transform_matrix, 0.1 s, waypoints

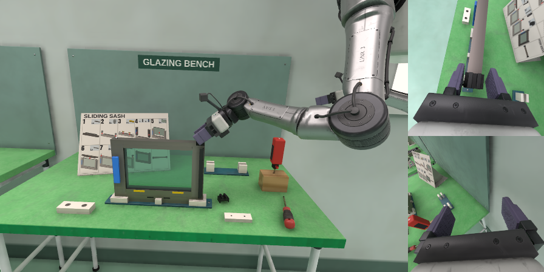R 329 -116 366, 85 40 -34, 42 -91 0, 94. L 299 573 261, 39 66 -64, 86 -51 0, 44. Base. Camera -320 907 455, 84 -48 -26, -49 -87 4
right matrix: 0.308 0.422 0.852 0.329 0.145 -0.906 0.397 -0.116 0.940 0.001 -0.341 0.366; gripper: 0.094
left matrix: 0.323 0.862 0.392 0.299 0.553 -0.508 0.661 0.573 0.768 0.003 -0.640 0.261; gripper: 0.044
base: 0.000 0.000 0.000

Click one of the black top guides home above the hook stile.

right matrix: 0.315 0.421 0.851 0.329 0.146 -0.907 0.395 -0.116 0.938 0.000 -0.347 0.366
left matrix: 0.323 0.863 0.387 0.299 0.554 -0.505 0.662 0.573 0.767 0.001 -0.642 0.261; gripper: 0.046
